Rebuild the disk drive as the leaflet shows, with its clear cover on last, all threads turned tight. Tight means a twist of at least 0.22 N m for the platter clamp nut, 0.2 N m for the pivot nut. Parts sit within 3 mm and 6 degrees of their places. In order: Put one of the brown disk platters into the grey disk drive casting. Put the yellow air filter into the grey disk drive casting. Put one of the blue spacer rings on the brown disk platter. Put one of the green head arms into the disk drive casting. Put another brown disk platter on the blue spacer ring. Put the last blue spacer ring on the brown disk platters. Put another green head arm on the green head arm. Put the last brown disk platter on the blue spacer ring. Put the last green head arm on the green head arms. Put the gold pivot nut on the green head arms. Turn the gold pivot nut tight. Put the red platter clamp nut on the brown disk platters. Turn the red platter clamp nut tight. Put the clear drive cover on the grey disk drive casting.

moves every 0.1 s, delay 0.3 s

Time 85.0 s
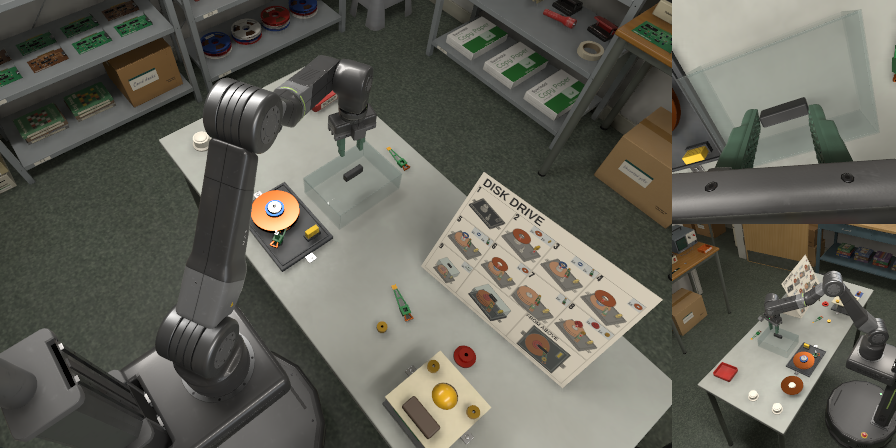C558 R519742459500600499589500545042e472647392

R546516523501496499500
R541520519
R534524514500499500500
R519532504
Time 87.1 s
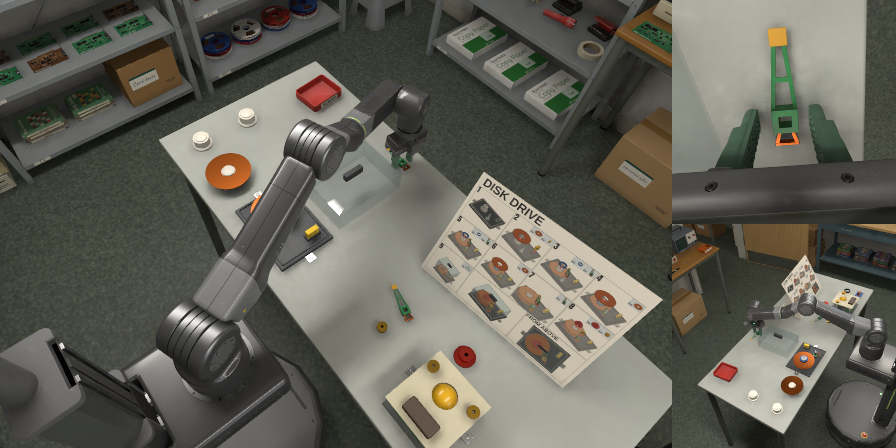C558 R553776474500600500584500554042e493687410

R500499499500500500460
hold
hold
R500498499500500500472
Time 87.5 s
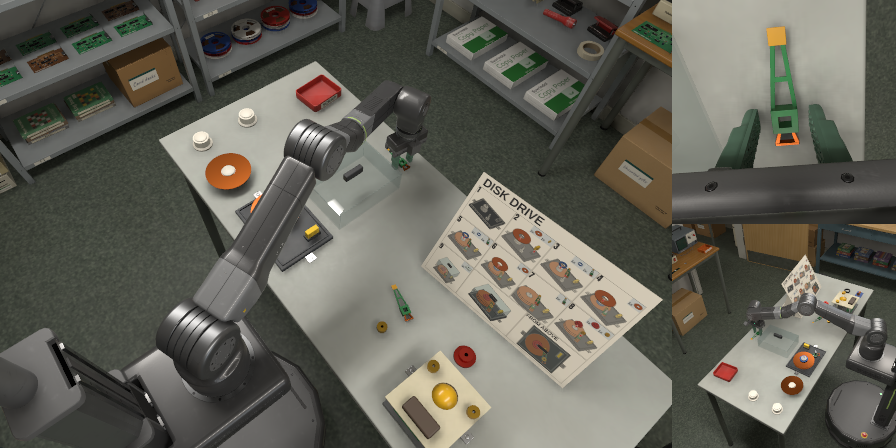C558 R553776474500600500584500554042e493687410

hold
R499499498
hold
hold
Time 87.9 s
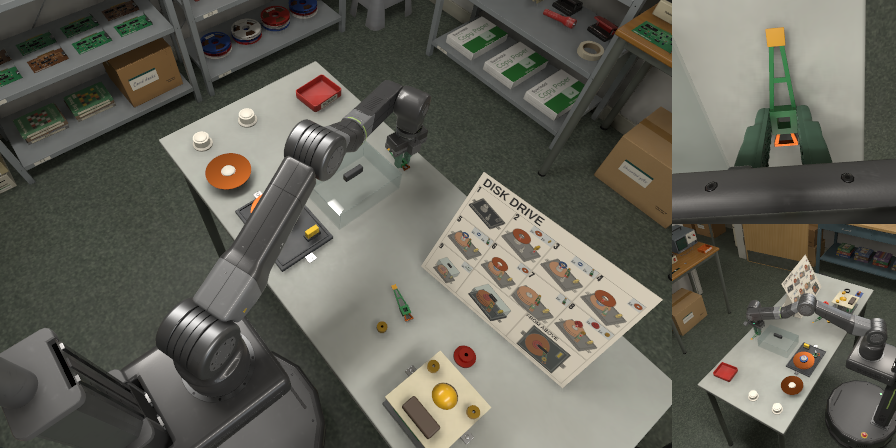C558 R553776474500600500584500554022e493687410

hold
R500499499
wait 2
R500485499
R499470498
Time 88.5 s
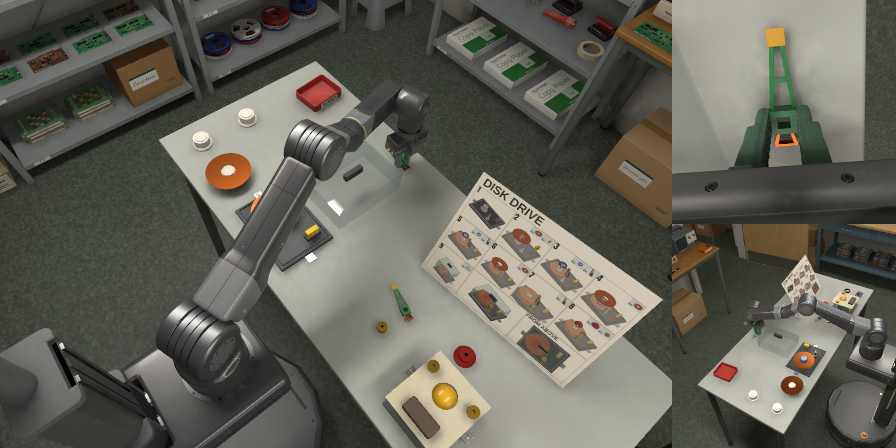C558 R553776474500600500584500554022e493687410

R494454495
R488444491
R479443485500503500500
R469451477500506500500
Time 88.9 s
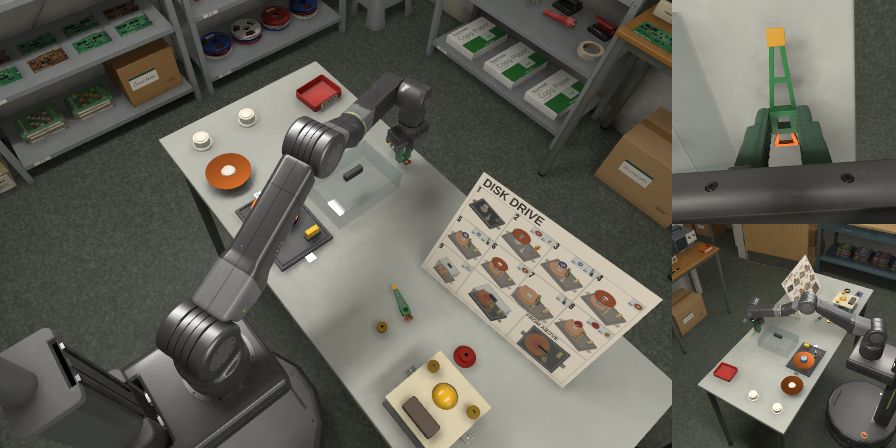C558 R552765473500600500584500554022e491680407

R460461470500511500500
R455471465500516501500
R452482463500518501500
R451489461499518501500
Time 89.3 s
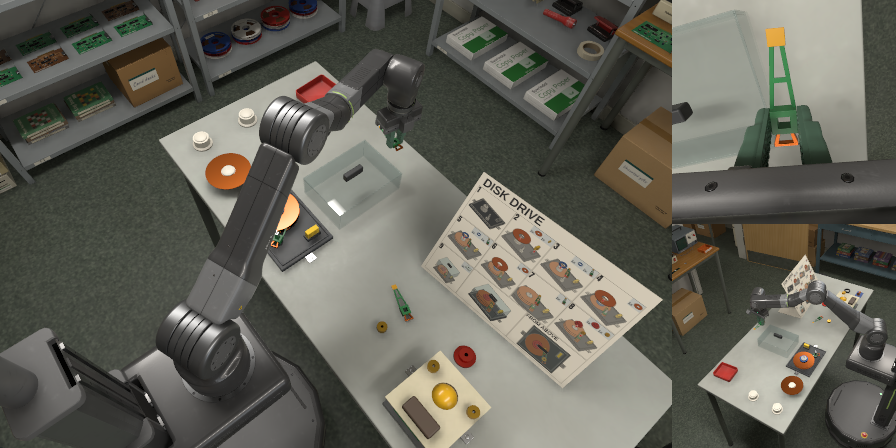C558 R539743464501600501589499546022e481656397

R450495460499518500500
R450499460500518500500
R450502459500518501500
R451504459499518501500
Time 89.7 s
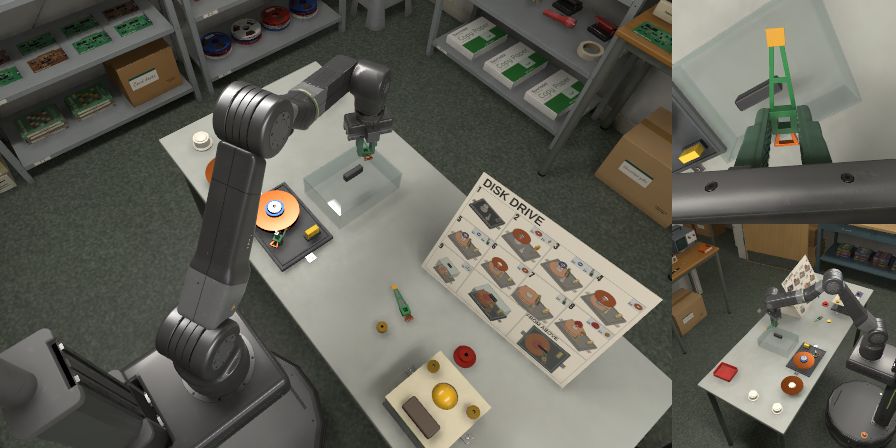C558 R518738448501600500598499520022e467637382

R451508459499518500500
R451511459500518500500
R452513459500518501500
R454516460500517501500
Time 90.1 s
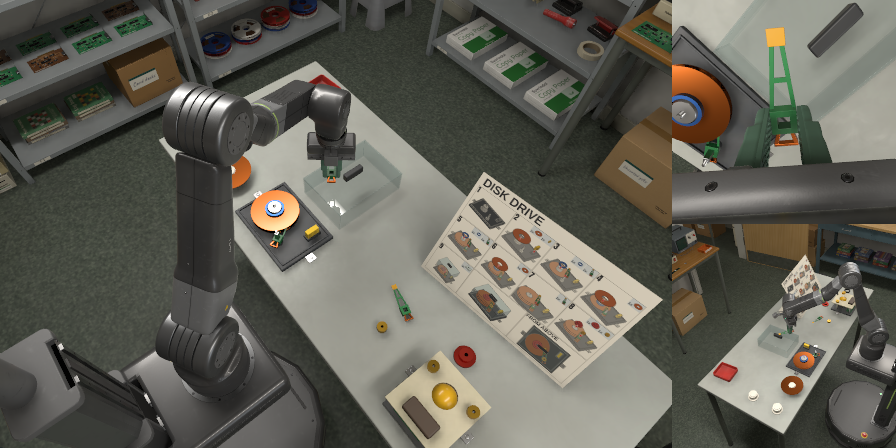C558 R496740430501600500600499492022e455626368

R456521463500514501500
R461523467500510500500
R471520475499506500500
R482515484
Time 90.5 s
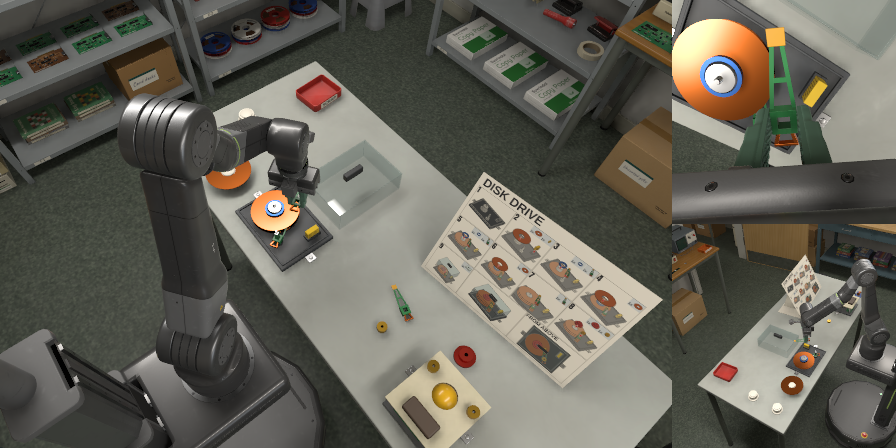C558 R475748413500600501595500468022e446621357

R492508492500500501500
hold
hold
hold
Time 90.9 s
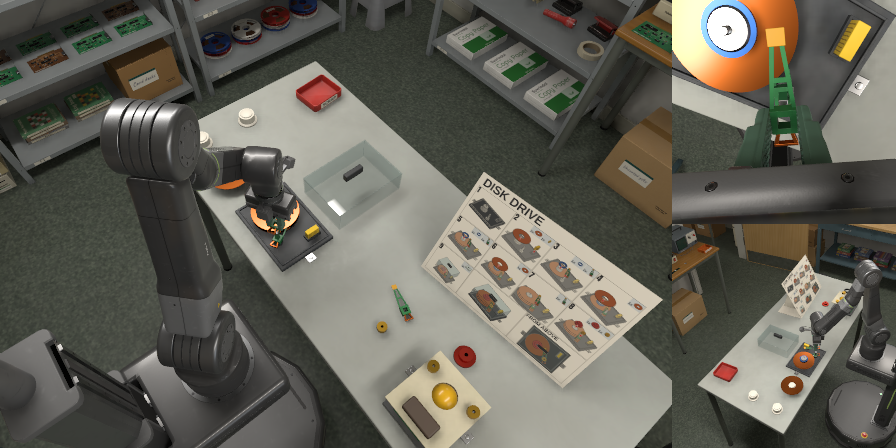C558 R466755405500600500593500463022e443621357

R500500500
hold
R500500500
R501500500
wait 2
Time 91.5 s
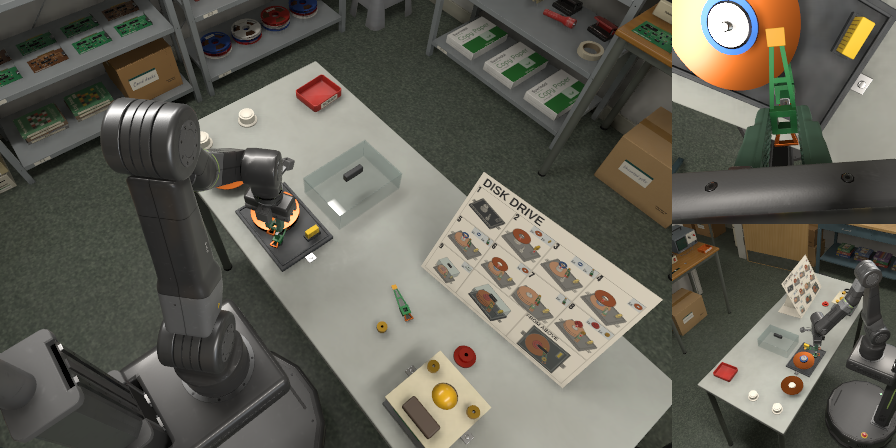C558 R466755406500600500593500463022e443621357

hold
R500506499
R500513499
R500514499
R500513499
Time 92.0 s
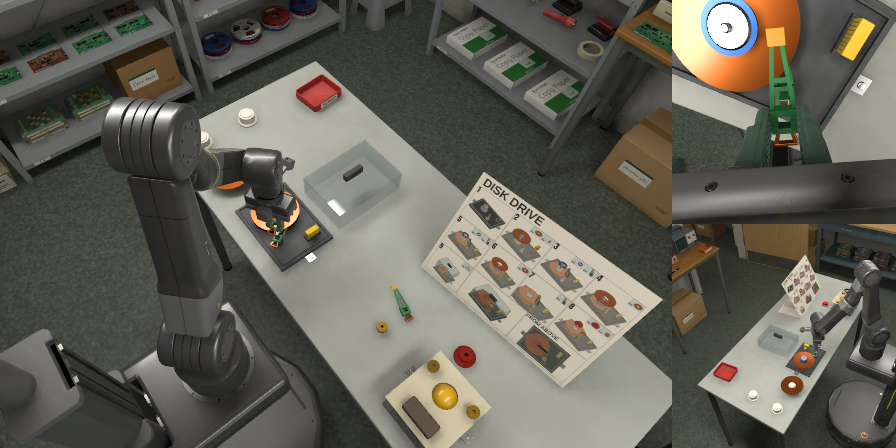C558 R466755406500600500593500463022e443621358

R500513499
R500513499
R500513499
R500513499
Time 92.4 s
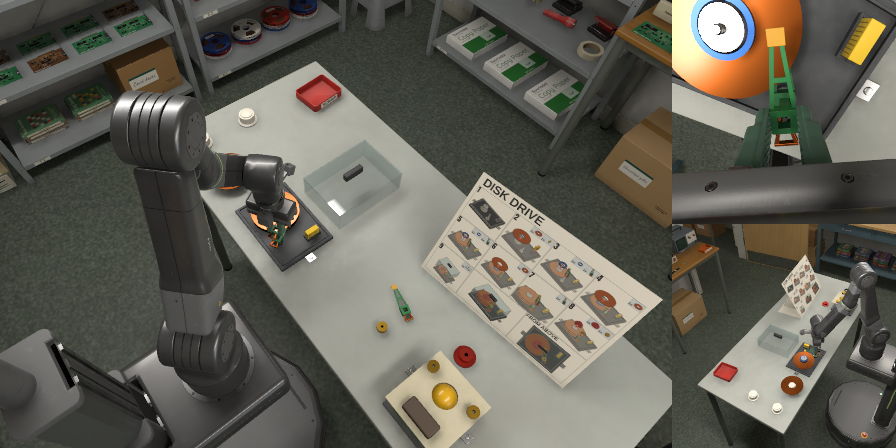C558 R466762406500600500593500463022e444624365

R500508500
hold
hold
hold
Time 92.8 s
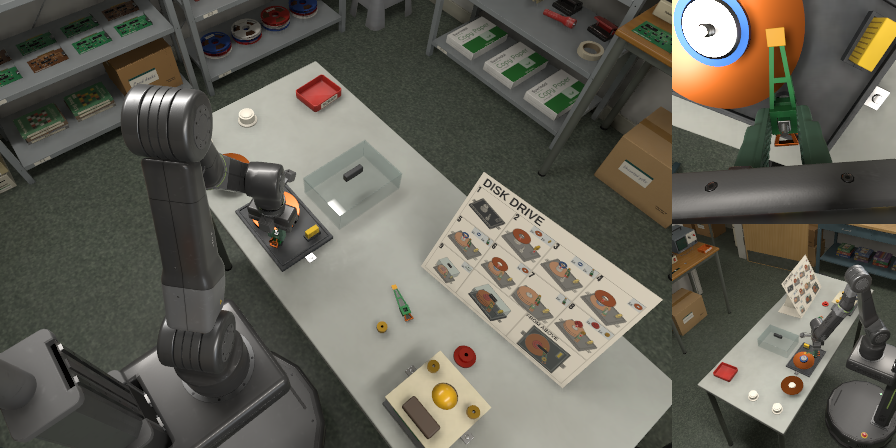C558 R466767406500600500593500463022e445626370

hold
R500500499500500500510
R500500499500500500509
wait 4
R500499499
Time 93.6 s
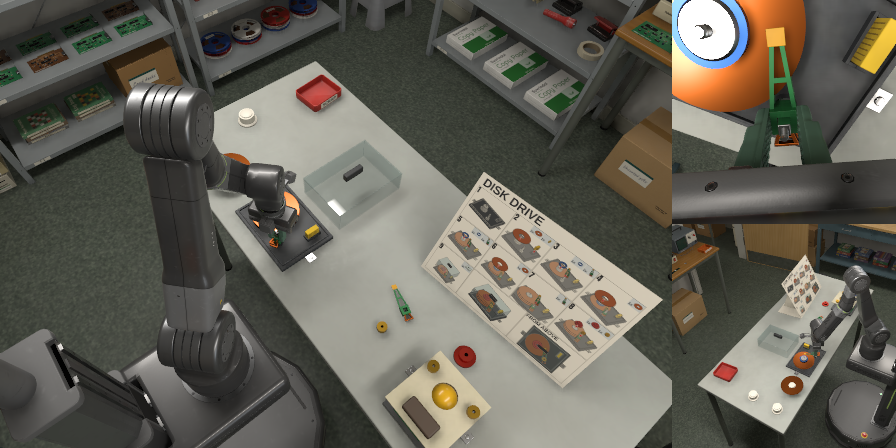C558 R466768406500600500593500463028e445626370

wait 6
R501499499
hold
R500499499
hold
R500498499
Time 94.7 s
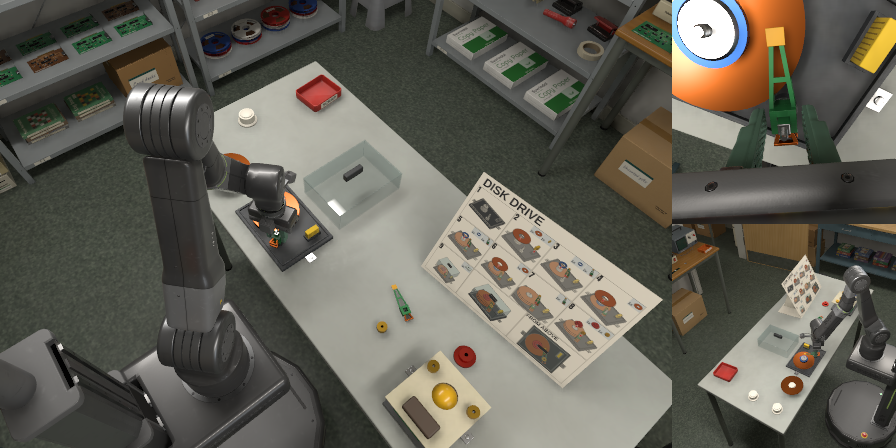C558 R467767406500600500593500463031e445626370

R500488499
R499475499499500500485
R495463500494497496500
R489457503488493491500
R481465507480487482500
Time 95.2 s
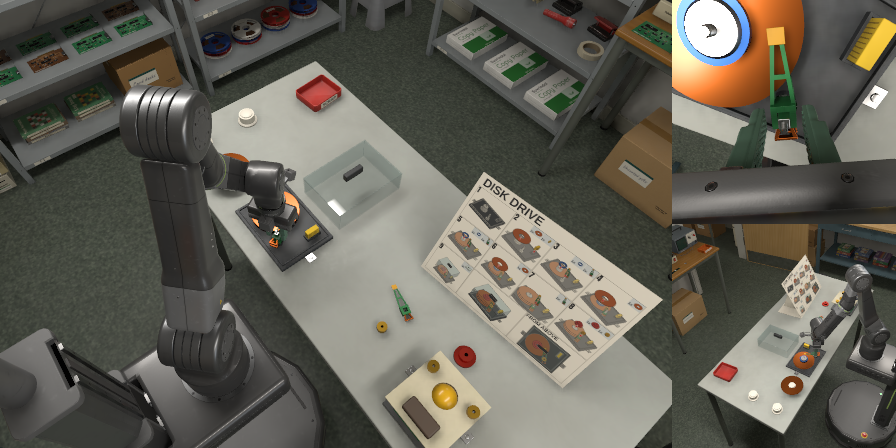C558 R466762405500600499593500463031e444624364

R476477511475483473500
R473486515478480466500
R473490518484477462500
R472493520492475461500
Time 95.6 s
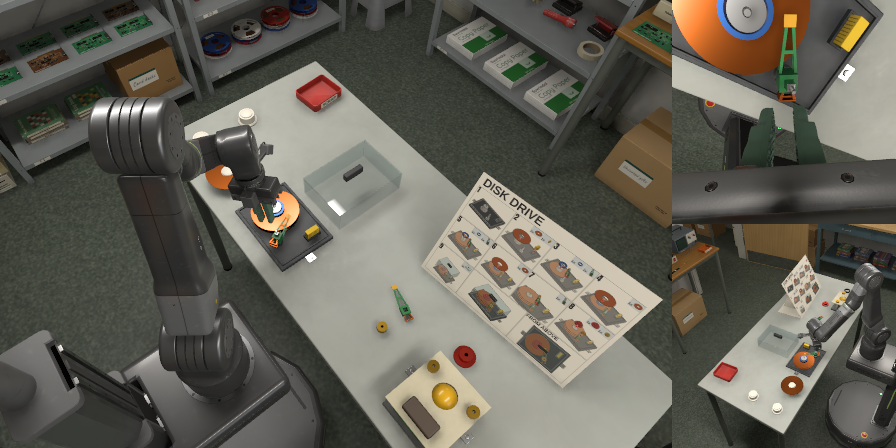C558 R459747408528593475593468484016e434623363

R471495521500473462500
R471497522507469465500
R470498524512466469500
R469499525516464475500
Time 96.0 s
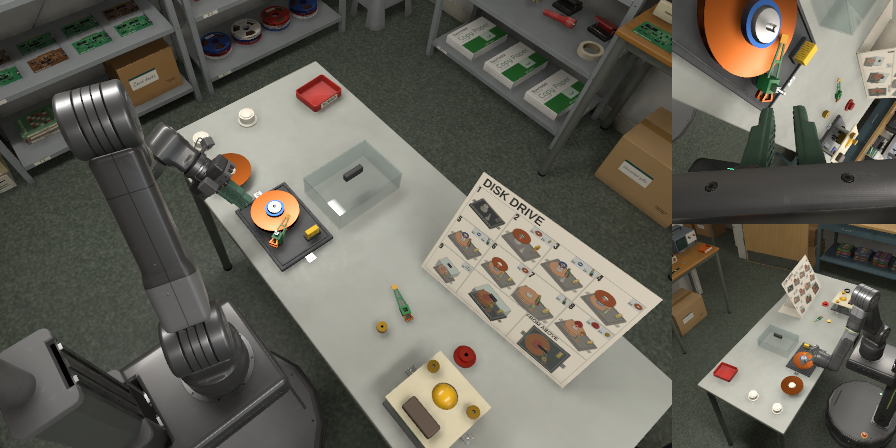C558 R446743417581557485558421519016e411634377

R467501524518462480500
R465503523519462486500
R464505522517464492500
R470506516511475497500
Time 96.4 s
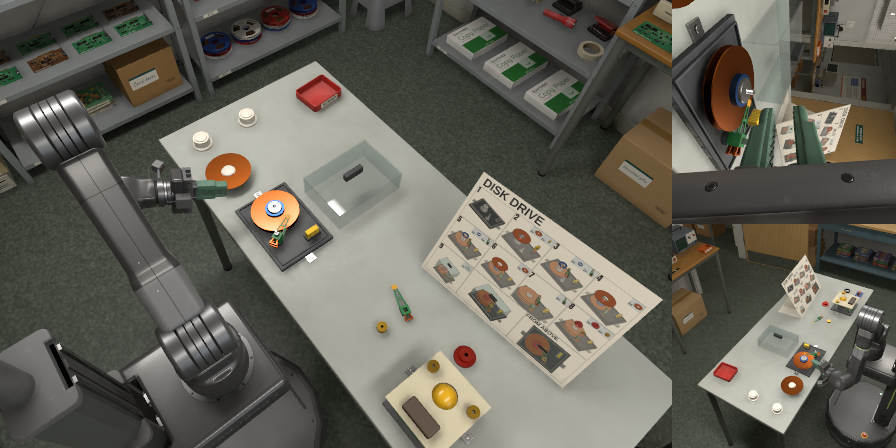C558 R432742428589517542511402516016e392646382

R478506510505487499500
R489503505502495500500
hold
hold
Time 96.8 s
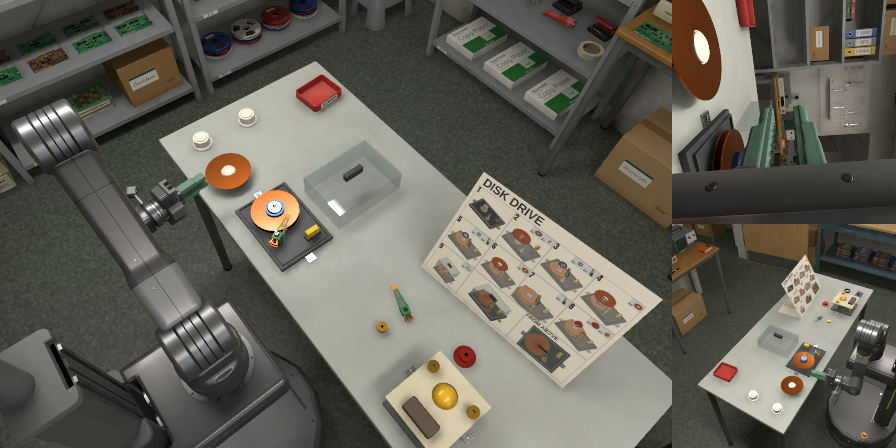C558 R418745436568500574500400500016e385655387

hold
hold
R502500500
hold
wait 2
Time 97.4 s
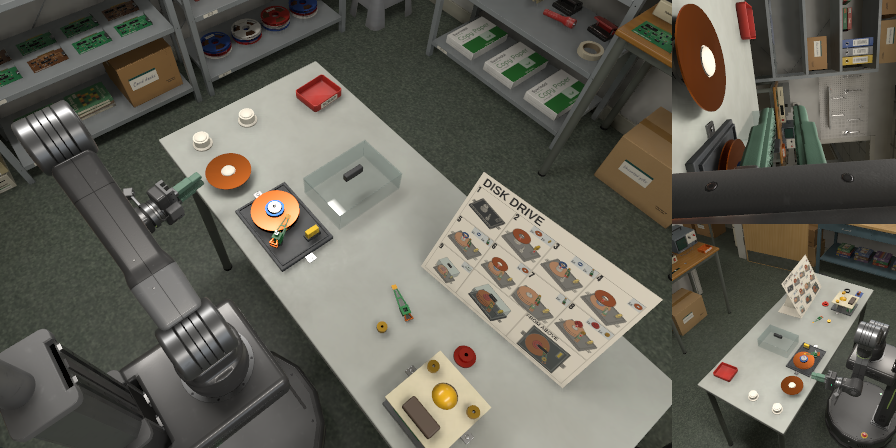C558 R417745436567500574500400500016e385655388

R499509503
R497521507
R494534511
R492542513
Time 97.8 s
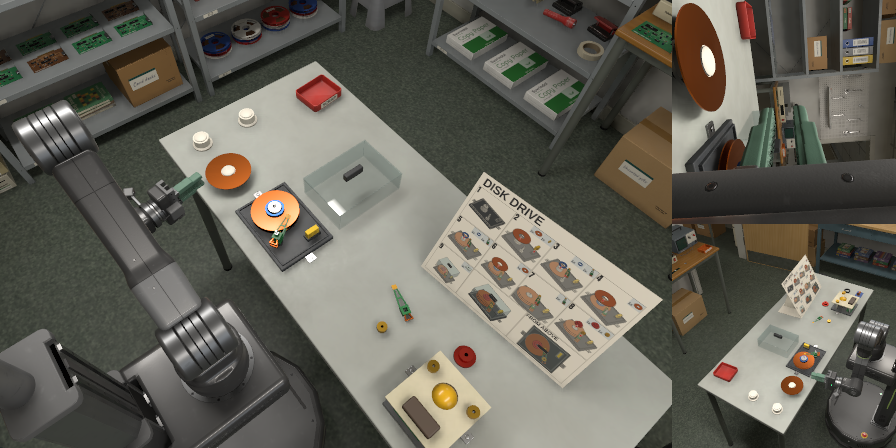C558 R417746437567500574500400500016e384657389

R493542515
R497535516500499500500
R506521516
R513508517
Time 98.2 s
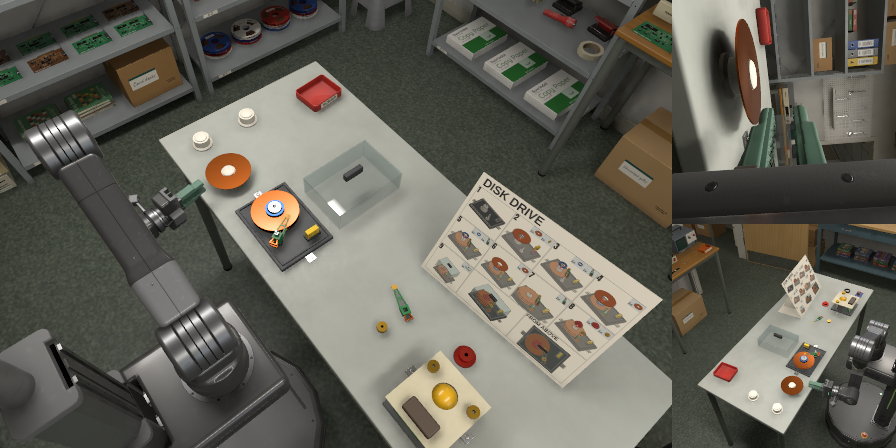C558 R414763443567500574500400500016e378673398

R515501516
R513500512
R507499506
R502499502
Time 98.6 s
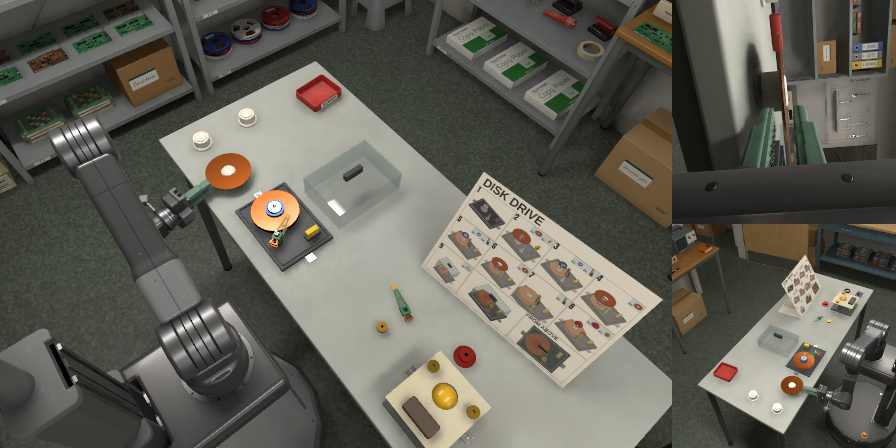C558 R418769450566500575500400500016e384679406

hold
R501500499500500500484
hold
hold
hold
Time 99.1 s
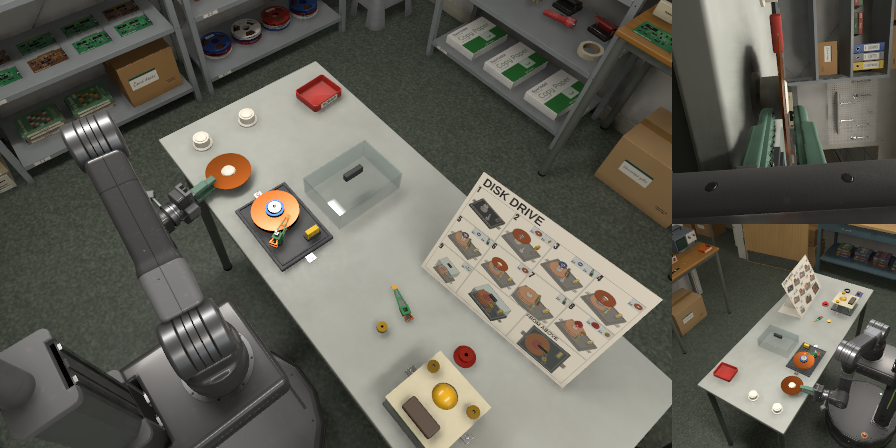C558 R419769452566500575500400500016e386679407

hold
hold
hold
hold
R501487499
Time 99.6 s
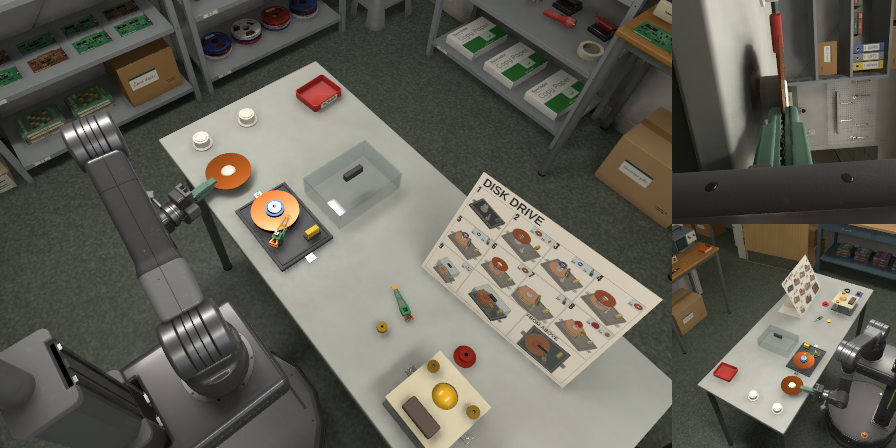C558 R419769452566500575500400500001e386679407

R501474496
R501463482
R503459467500501500500
R513462456500502500500
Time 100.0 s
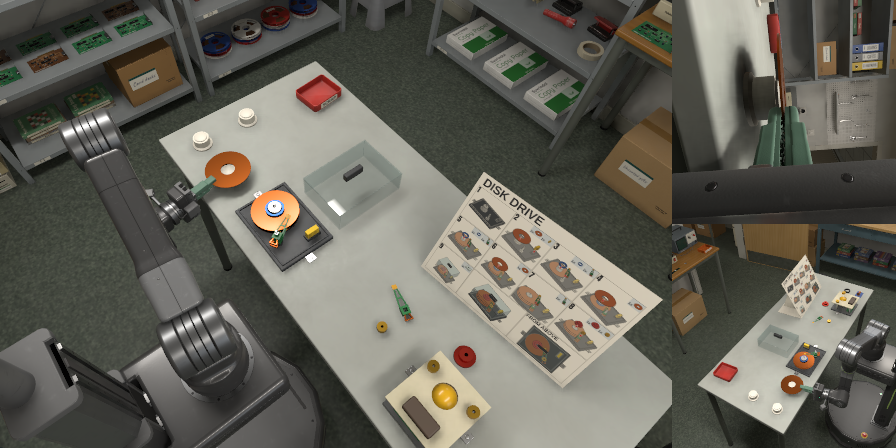C558 R419764451566500575500400500001e387674405

R527469451500505500500
R540478451500511500500
R547487452501515500500
R549498455501511499500
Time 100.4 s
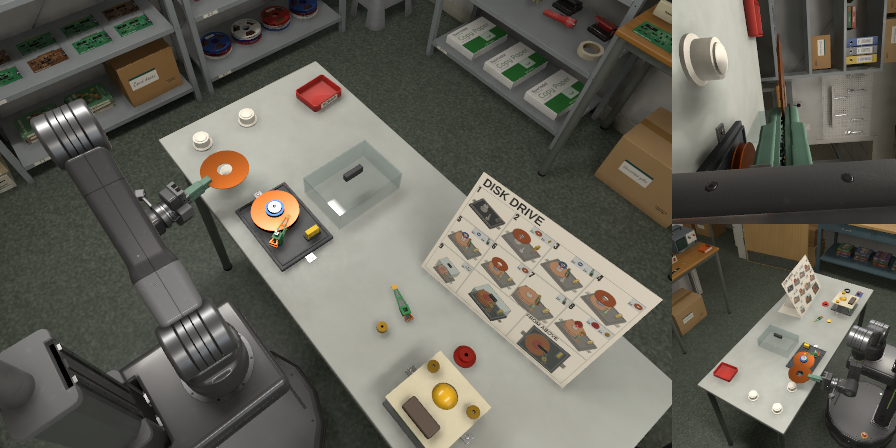C558 R425748434569501573500400501001e388657392

R546506460
R535510470
R522511480
R510507490500501500500
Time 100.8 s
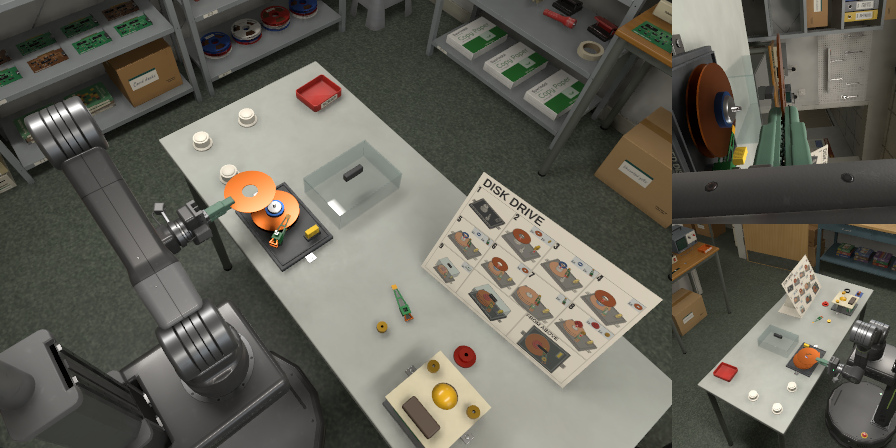C558 R445746414578500562500400500001e389658394

hold
R501500499
R501500499
R502501501
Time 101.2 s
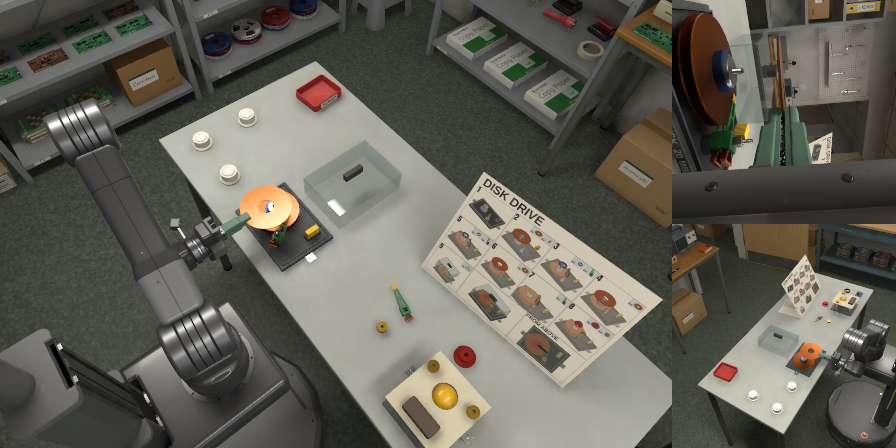C558 R451749409579500562500400500001e389664399

R504508509
R506516518
R507523523
R507525522
R505522513
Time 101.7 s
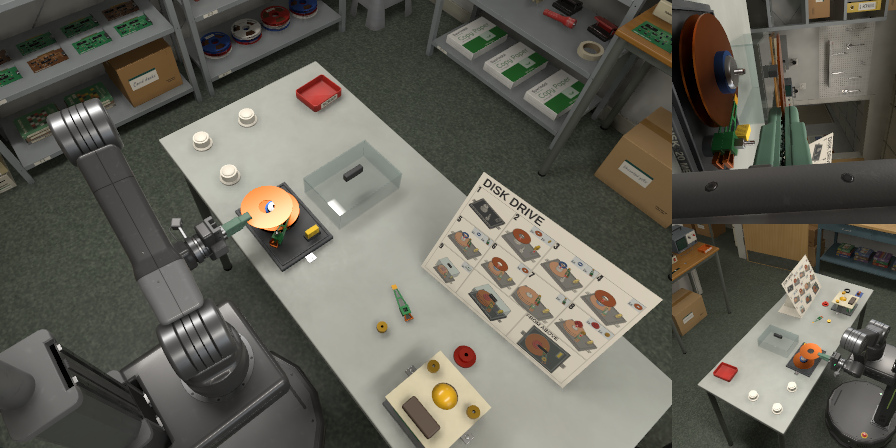C558 R452751412579500562500400500001e393668404

R502518504
R500513499
R500509499
hold
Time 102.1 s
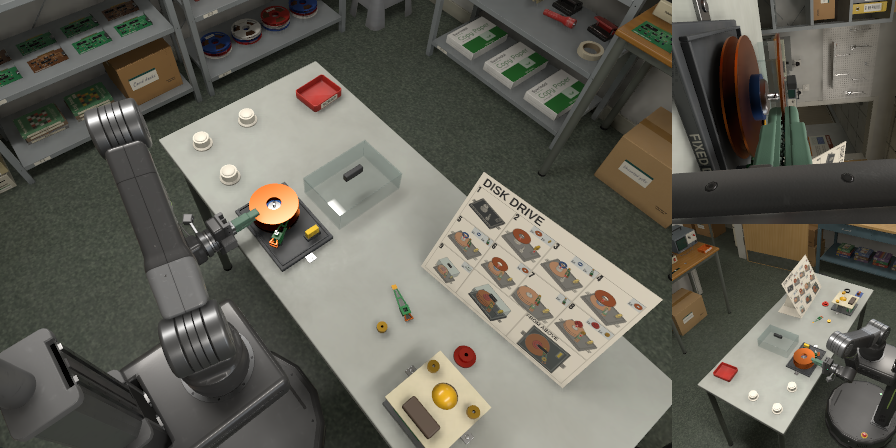C558 R454762420579500561500400500001e398678413

hold
hold
hold
hold
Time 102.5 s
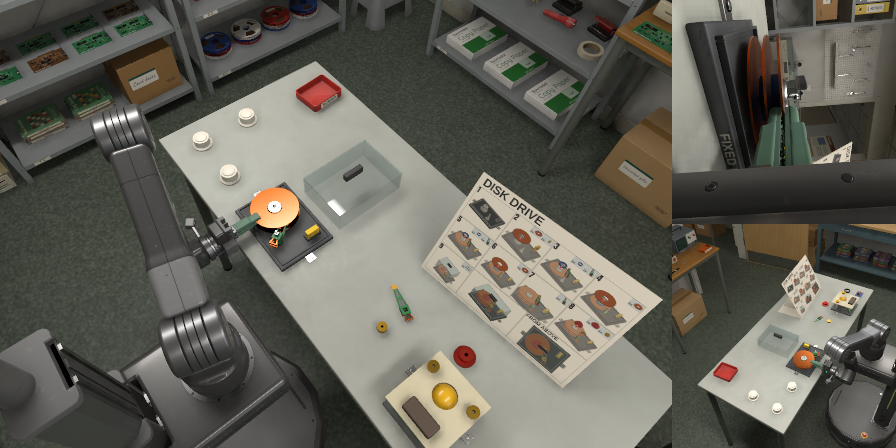C558 R454765420579500562500400500001e398681414

R500499499
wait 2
R500499499
R500498499500500500510
R500498499500500500507
